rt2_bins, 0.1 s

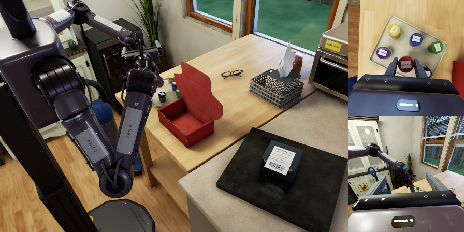R 393 -77 463, 42 91 -7, 91 -42 3, 110. L 592 220 91, 40 -1 -91, -2 -100 0, 44. Base. Camera 28 -921 887, 37 67 -64, 83 -55 -10

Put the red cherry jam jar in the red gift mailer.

0 128 128 128 128 128 128 0 121 116 137 128 128 121 180 128 128 128
